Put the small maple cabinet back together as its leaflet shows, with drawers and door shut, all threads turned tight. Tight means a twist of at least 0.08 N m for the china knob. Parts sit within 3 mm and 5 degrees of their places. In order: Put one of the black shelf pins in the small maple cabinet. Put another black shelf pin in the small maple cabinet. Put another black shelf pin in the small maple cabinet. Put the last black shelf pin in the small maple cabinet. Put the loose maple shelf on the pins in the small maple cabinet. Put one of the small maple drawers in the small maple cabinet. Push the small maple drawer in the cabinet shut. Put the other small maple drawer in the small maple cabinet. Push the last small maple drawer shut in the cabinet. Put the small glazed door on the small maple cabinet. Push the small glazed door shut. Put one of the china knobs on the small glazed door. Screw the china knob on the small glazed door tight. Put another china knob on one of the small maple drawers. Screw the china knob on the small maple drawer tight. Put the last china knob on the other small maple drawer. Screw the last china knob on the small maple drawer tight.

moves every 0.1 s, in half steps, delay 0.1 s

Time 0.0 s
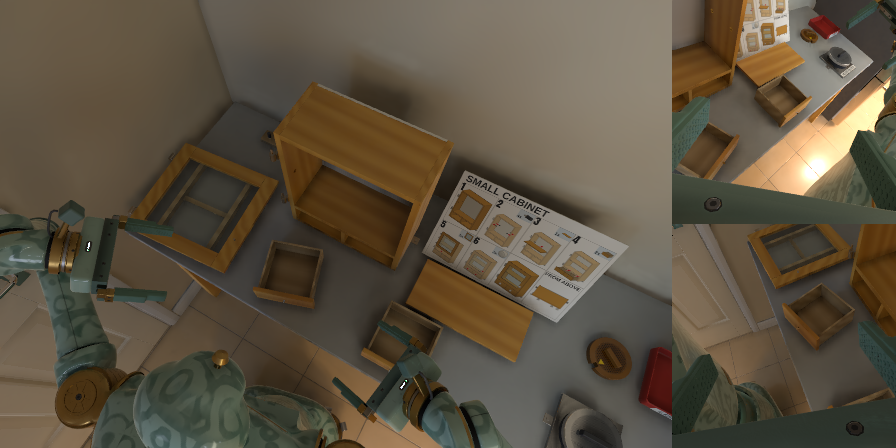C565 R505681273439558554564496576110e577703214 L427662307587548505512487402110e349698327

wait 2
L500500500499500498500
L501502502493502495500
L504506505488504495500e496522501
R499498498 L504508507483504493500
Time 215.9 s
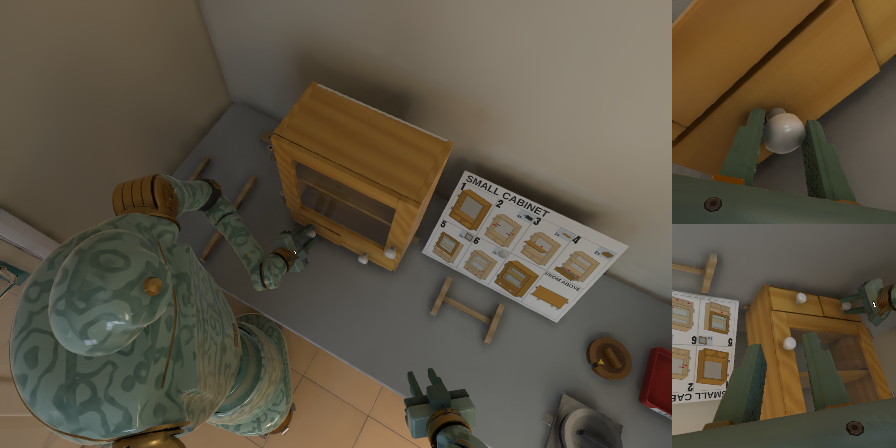C565 R536712269488574567401498485030e491713201 L478781372553542574524576440030e404751389

L500498500554546578500
L500498500555546579500e538478520
L500498500557544578500
L500498500558546576500
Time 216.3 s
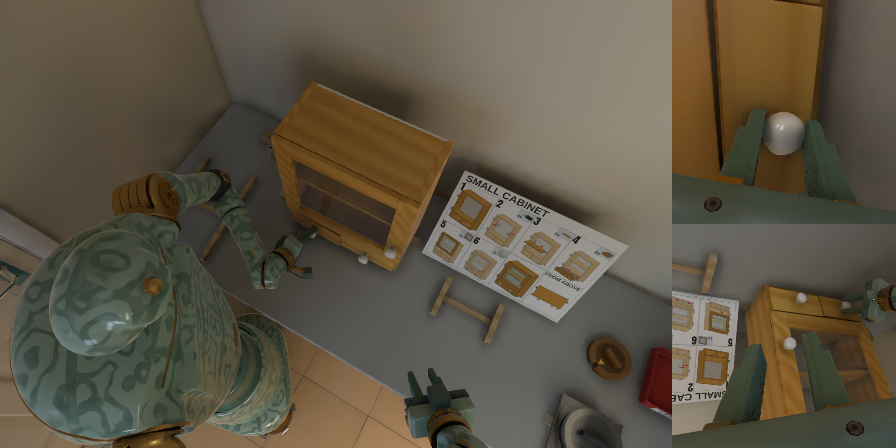C565 R537713269488574567401498485030e491713201 L478782372553544572457588479030e412747394

L500496500557546578500
L501496502557546578500
L501498502555542572500
L501498502532526543500
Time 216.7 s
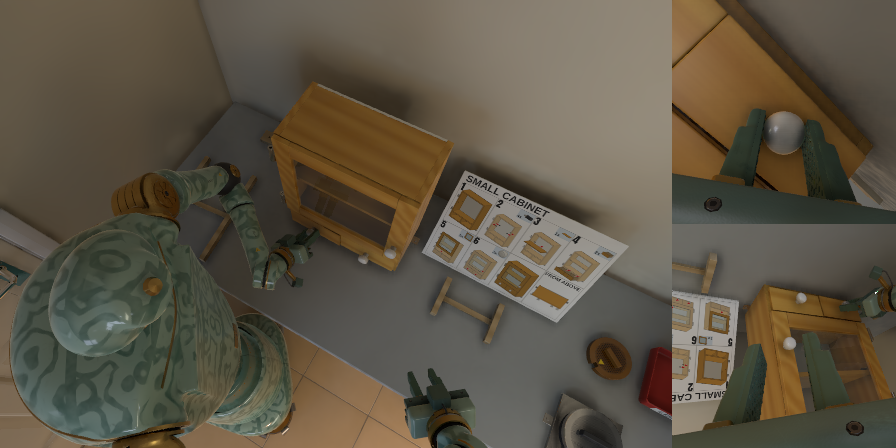C565 R536712269488574567401498485030e491713201 L478782371553543573417545534030e418743397

L502498499510510515500
hold
hold
L499498498475482466512
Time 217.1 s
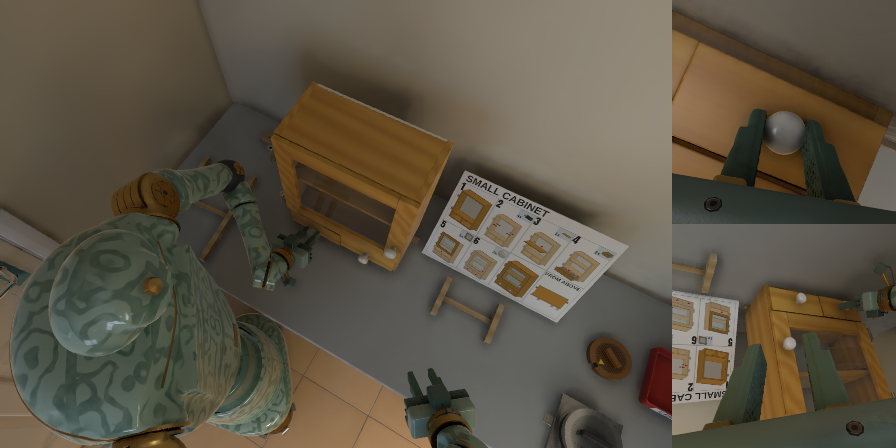C565 R537712269488574567401498485030e491713201 L478782372553543573415523548029e421741397

L499498498452462433500
L498500501445456421500
L500500500445456421500
L499500498446456422500e473516487
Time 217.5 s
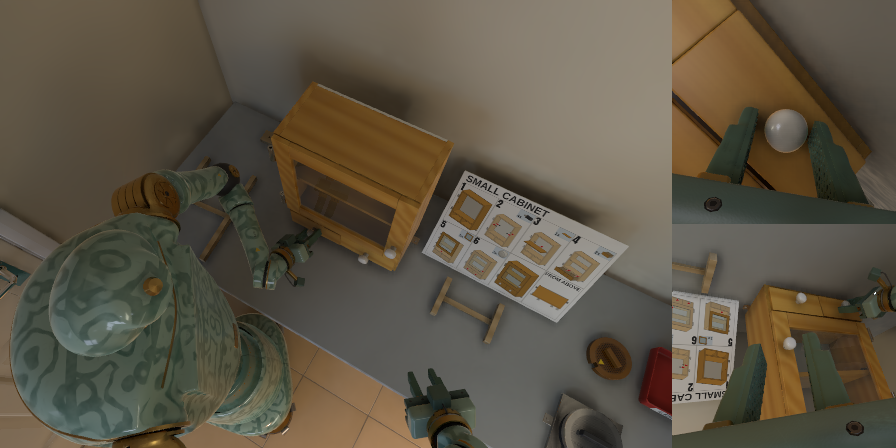C565 R536712269488574567401498485030e491713201 L478781372553543573426565516041e416744396

L499500498445454421500
L498498501445454421500
L498498501443456419500
L498500501445456421500
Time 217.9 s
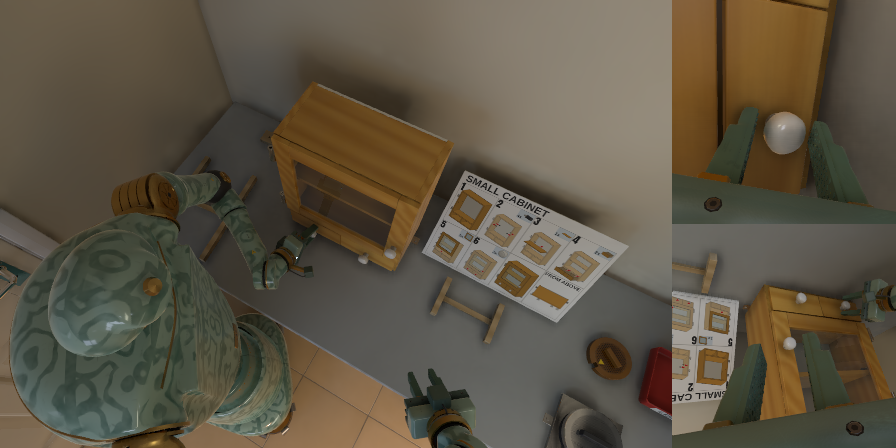C565 R537713269488574567401498485030e491713201 L478781372553543573478590463041e409748392

L500500500445456421500
L499500498445456421500
L497498500445456421500
L500498500446456422500e472516474
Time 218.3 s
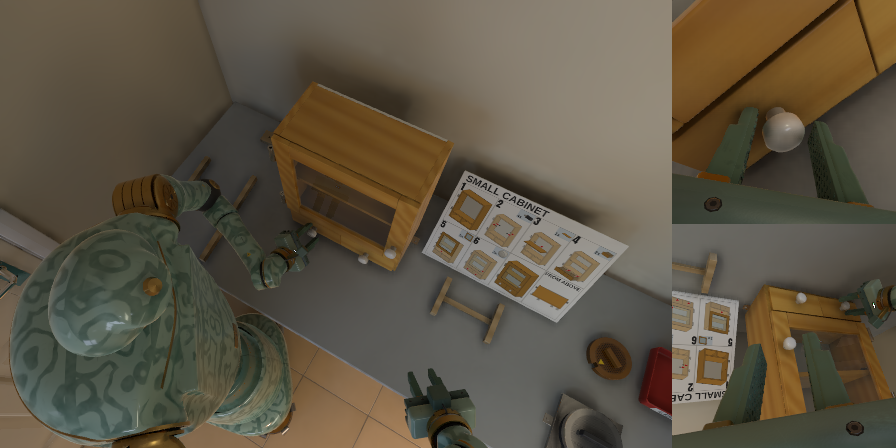C565 R537713269488574567401498485030e491713201 L478781372553543573545559433041e402752387

L500500500446456422500
L499500498445454421500
L497498500445454421500
L499498498445456421500
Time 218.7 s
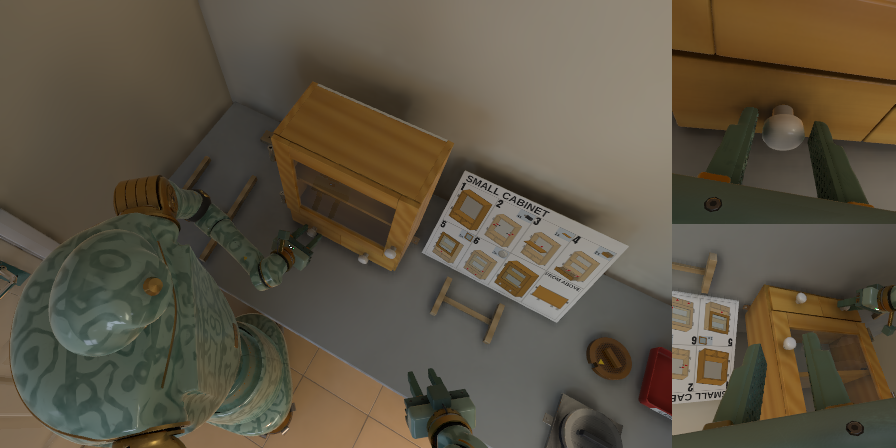C565 R537713269488574567401498485030e491713201 L478781372553542574583492445041e395756381

L500500500445456421500e474510467
L500500500445456421500
L500498500445456421500
L499498498445456421500
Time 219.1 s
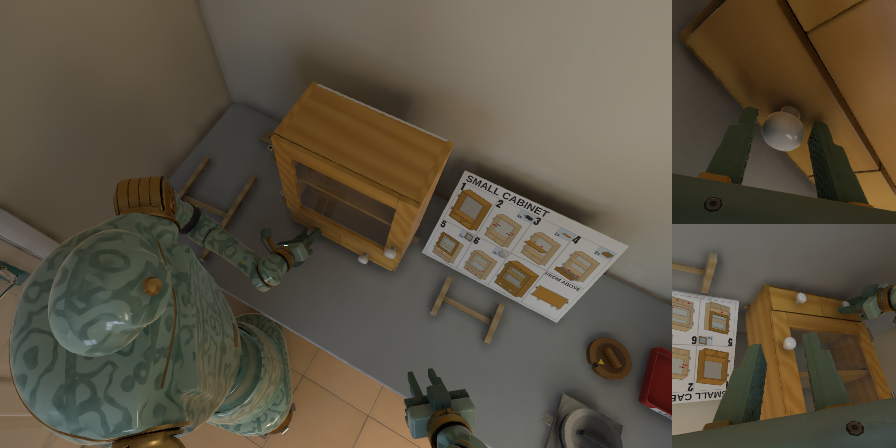C565 R537712269488574567401498485030e491713201 L478781373553542574570429491041e388758373

L499500498445456421500e476508457
L497500500445454421500
L498498501443456422500
L500498500445456421500e482504455
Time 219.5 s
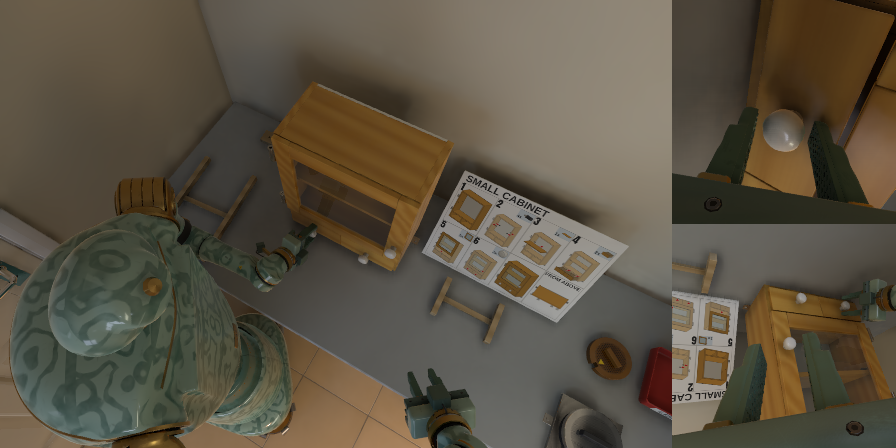C565 R537713269488574567401498485030e491713201 L478781373552542574512410542041e383760362

L499500498445456421500
L499500498445456421500
L500498500445454421500
L499500498443454422500e491498450
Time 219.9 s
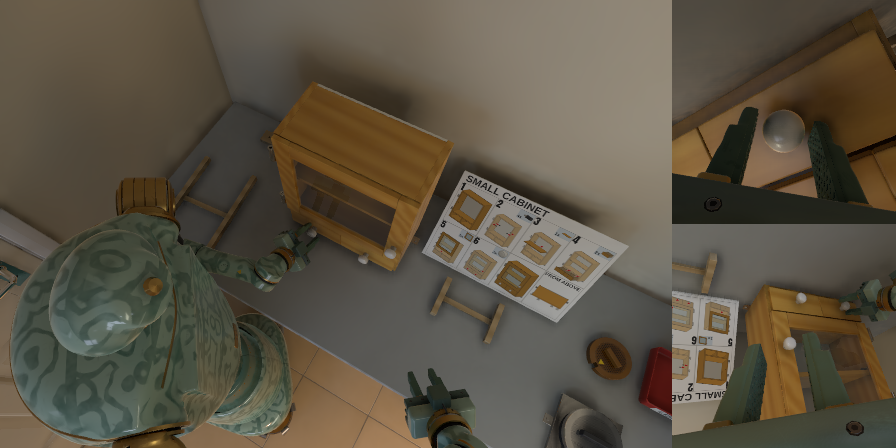C565 R537713269488574567401498485030e491713201 L478781373552542574447447567041e379761351

L499500498447460427500
L500498500468476454500
hold
hold
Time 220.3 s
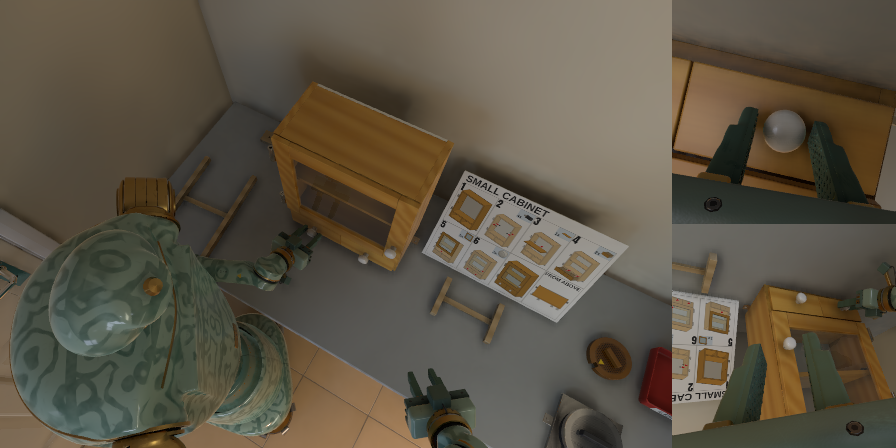C565 R537712269488574567401498485030e491713201 L477781373552542574417505556041e377760341

hold
L498500501525518534486
L498500501548538567500
L500500500556544576500
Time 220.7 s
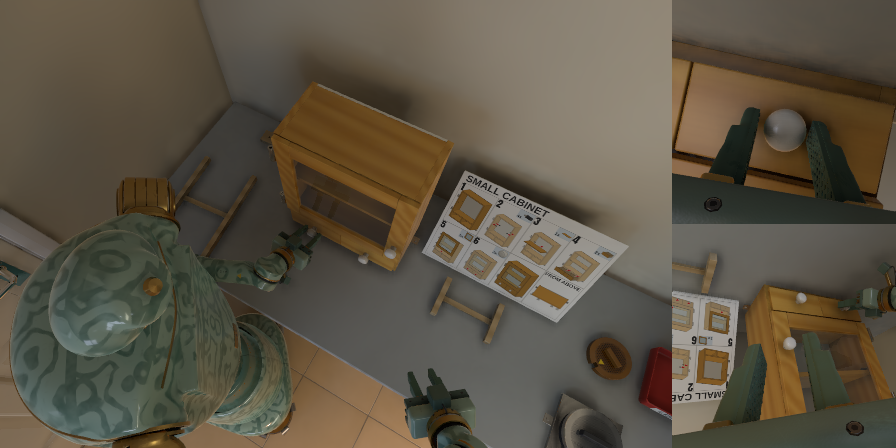C565 R536712269488574567401498485030e491713201 L477781373552542574420493560030e377760343

L500500500557546581500e514502559
L501500502557546581500
L501498502555546579500
L501498502555546579500
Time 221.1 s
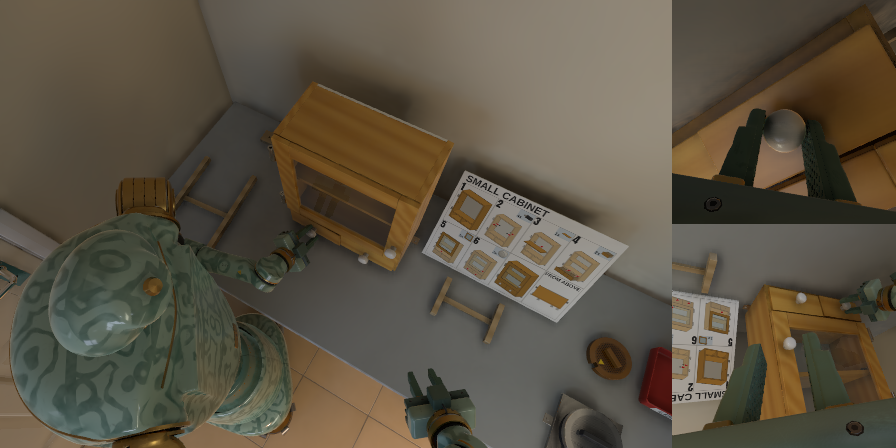C565 R537712269488574567401498485030e491713201 L477781373552542575466430563030e380761355

L501498502555546579500
L501498502555546579500e524492556
L498498501557546578500
L498498501557544578500
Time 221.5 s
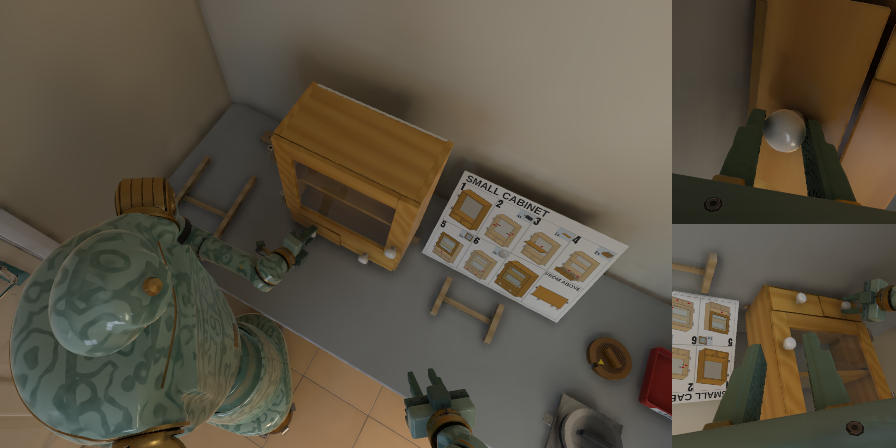C565 R537712269488574567401498485030e491713201 L478781373553543574534410528030e384760366

L501498502557544578500
L501496502558546576500
L501496502558548579500e532486549
L501498502557546578500
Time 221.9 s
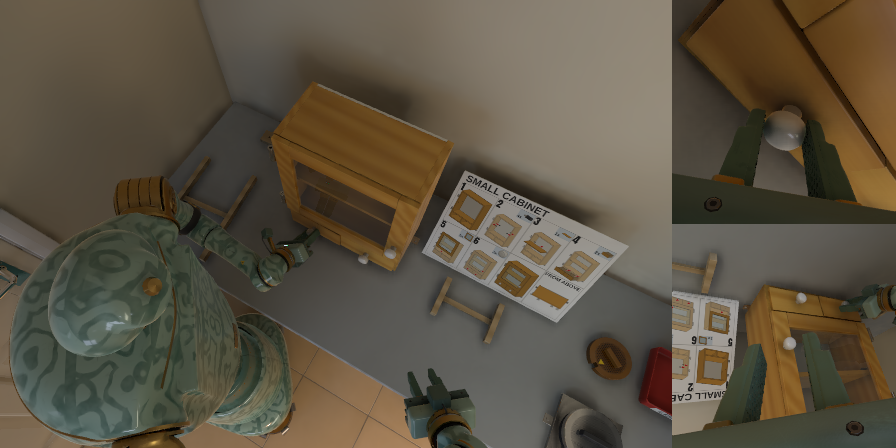C565 R537713269488574567401498485030e491713201 L478781372552543574580446475030e390758374

L501498502557546578500
L501498502558548579500
L502498499555546579500
L502498499555546579500
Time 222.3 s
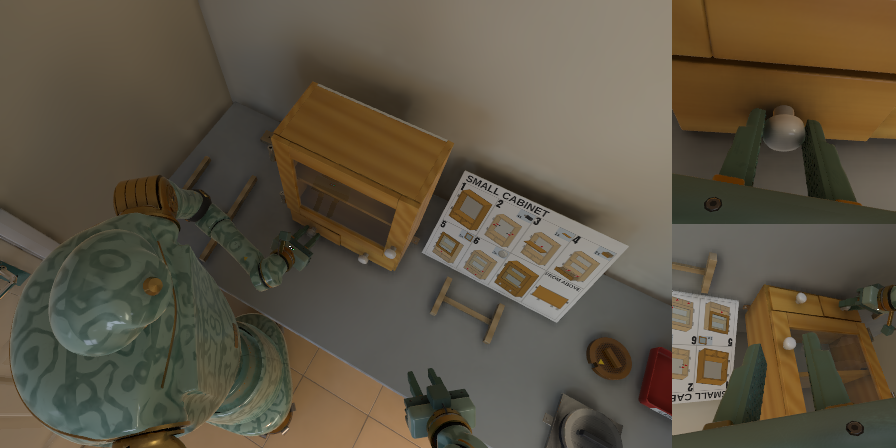C565 R536712269488574567401498485030e491713201 L478781372553542574576516437030e397755383

L502498499555548579500e537478537
L502500499554548580500
L500500500554546580500
L500498500555546579500
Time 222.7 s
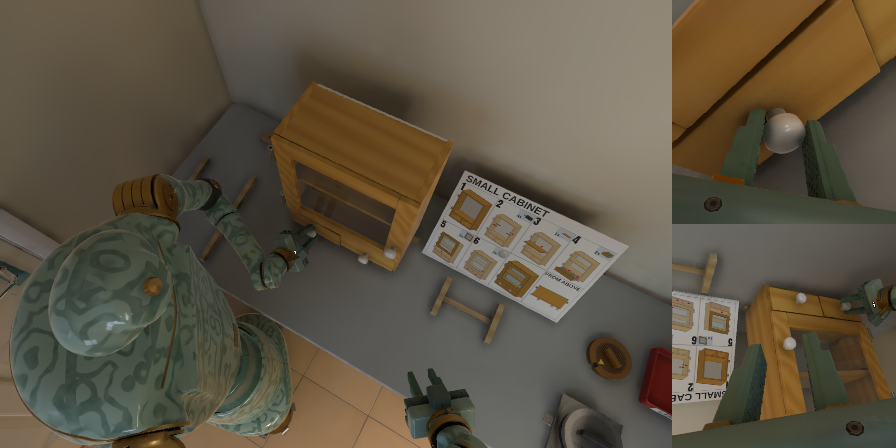C565 R537713269488574567401498485030e491713201 L478781372553542573524576439030e404751389

L500498500555546579500
L500500500555544579500
L500498500555544579500
L500498500557546578500
